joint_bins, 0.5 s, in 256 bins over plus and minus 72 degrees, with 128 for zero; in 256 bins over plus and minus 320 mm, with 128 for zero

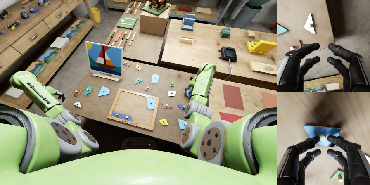R joints 27 13 34 48 141 117 -16, 522 -418 30, 0 0 -100, -64 77 0, 15, tips 18 -15 146, 18 16 146, -18 16 146, -18 -15 146. L joints 50 5 49 54 52 -137 -31, 386 561 110, 0 0 -100, -84 54 0, 18, tips 18 17 146, 18 -17 146, -18 -16 146, -18 16 146. Torso joints 816. Base. Head 0 62. Camera 98 1 784, 47 0 -88, 0 -100 0

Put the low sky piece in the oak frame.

128 128 127 128 128 127 128 0 128 130 128 128 126 128 128 126 128 128 130 127 128 128 128 128 128 128 128 36 128 128 128 128 128 128 128 128 128 128 128 128 128 128 128 128 128 128
